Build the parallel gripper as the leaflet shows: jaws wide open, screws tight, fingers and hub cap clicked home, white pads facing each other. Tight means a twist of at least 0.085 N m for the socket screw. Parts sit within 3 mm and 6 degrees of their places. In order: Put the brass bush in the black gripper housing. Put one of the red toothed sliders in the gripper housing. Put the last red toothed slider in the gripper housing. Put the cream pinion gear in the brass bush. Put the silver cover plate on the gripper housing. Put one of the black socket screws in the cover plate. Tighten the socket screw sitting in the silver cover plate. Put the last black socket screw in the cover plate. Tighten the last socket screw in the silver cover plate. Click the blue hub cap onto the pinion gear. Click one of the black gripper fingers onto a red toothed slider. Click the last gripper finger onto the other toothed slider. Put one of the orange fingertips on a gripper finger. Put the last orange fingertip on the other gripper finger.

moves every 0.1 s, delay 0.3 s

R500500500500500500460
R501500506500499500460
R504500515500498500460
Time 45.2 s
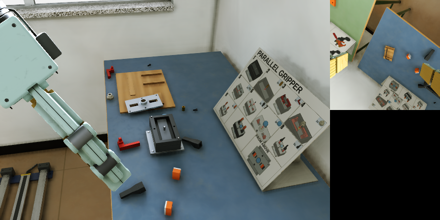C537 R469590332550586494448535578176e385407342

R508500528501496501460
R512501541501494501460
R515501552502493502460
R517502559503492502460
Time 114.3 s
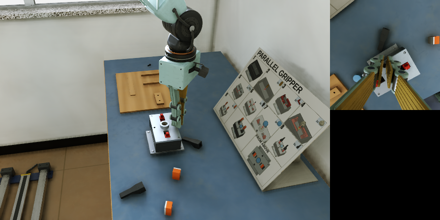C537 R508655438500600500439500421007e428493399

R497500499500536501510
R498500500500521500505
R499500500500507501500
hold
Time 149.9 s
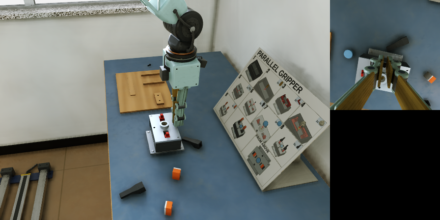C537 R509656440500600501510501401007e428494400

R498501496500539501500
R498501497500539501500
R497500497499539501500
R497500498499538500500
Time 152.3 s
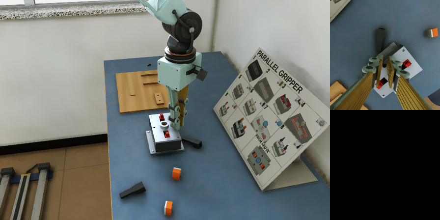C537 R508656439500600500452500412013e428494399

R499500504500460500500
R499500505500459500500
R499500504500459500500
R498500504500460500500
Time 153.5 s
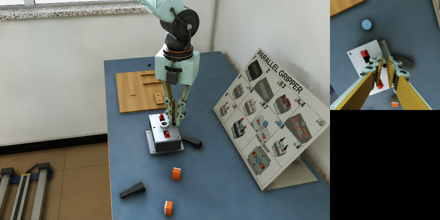C537 R506656443500600500598500481013e427494402

hold
R500500500500500500500
hold
hold
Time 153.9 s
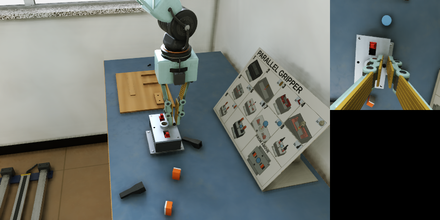C537 R505656443500600500598500519008e426494402

R501500500500507500500
R502500500500522500500
R504500500500534500500
R504500499500538500500
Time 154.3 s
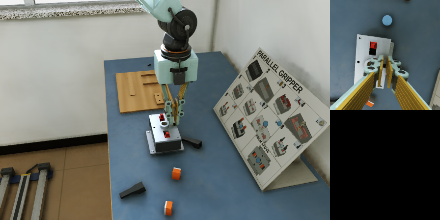C537 R505656443500600500599500515007e427494402

R504500499500539499500
R503500498500540499500
R503500498500540499500
R503500497499540500500
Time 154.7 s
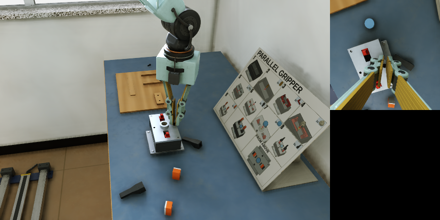C537 R507656443499600500591501459007e428495402

R502500497499540500500
R502500496499540500500
R501500496500541499500
R501500496500541500500
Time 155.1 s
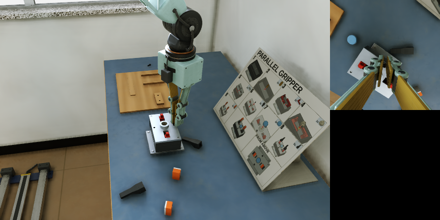C537 R508656442499600500550500413007e429495401

R500500496499540500500
R499500496499540501500
R499500496499540500500
R498500496500540500500
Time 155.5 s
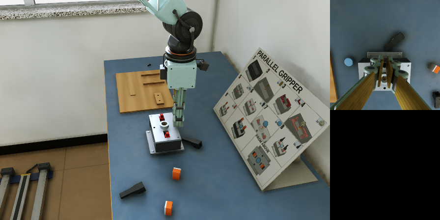C537 R509656440500600500489500401007e428494400

R498500497500539500500
R497500497500538501500
R497500498499538501500
R497500498499539501500
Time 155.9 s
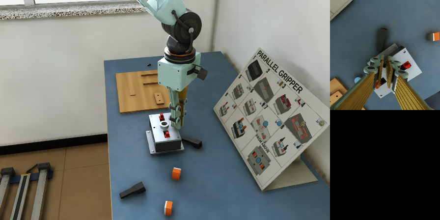C537 R508656438501600501439501421007e428494399

R496500499500536501510
R498500500501522501505
hold
R500501500
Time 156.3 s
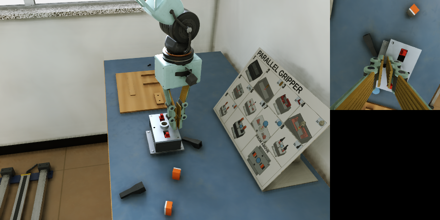C537 R507656437500600500403500475008e427493399

R499501499500500500500
hold
R500499500500497500500
R502499501500483500500
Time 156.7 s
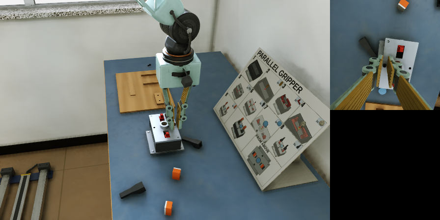C537 R506656437500600500402500481013e427493399

R504500502500468500500
R504501502500461500500
R503500502500461500500
R503500502500461500500
